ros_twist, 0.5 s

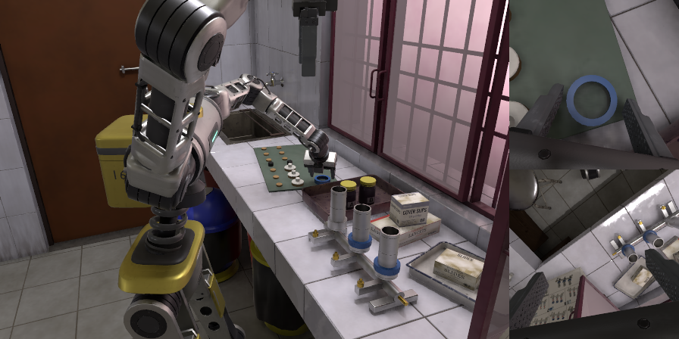R 303 -157 1396, 0 0 -100, 0 100 0, 110. L 406 565 868, 15 55 -82, 96 -27 0, 68. Base. Camera 267 -850 1506, -7 91 -40, 100 6 -4

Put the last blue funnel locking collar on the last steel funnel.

right_twist: {linear: {x: 0.000, y: 0.000, z: 0.000}, angular: {x: 0.00, y: 0.00, z: 0.00}}
right_gripper: {position: 0.110}
left_twist: {linear: {x: 0.000, y: 0.000, z: -0.027}, angular: {x: 0.00, y: 0.00, z: 0.00}}
left_gripper: {position: 0.068}
cmd_vel: {linear: {x: 0.000, y: 0.000}, angular: {z: 0.000}}
